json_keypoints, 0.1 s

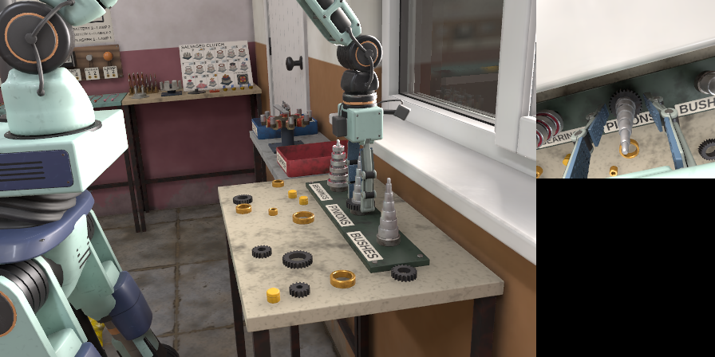R 556 144 849, 0 0 -100, 16 -99 0, 67. Base. Camera 386 -831 1206, -1 95 -30, 100 -1 -6
{"arm": {"points": [556.1, 143.8, 968.9, 549.4, 186.7, 849.0, 563.2, 101.2, 848.9]}, "base": [0.0, 0.0, 0.000]}

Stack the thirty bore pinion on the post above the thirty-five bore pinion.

{"arm": {"points": [553.8, 143.5, 973.9, 547.2, 186.4, 853.9, 561.0, 100.9, 853.9]}, "base": [-0.2, -0.2, 0.000]}
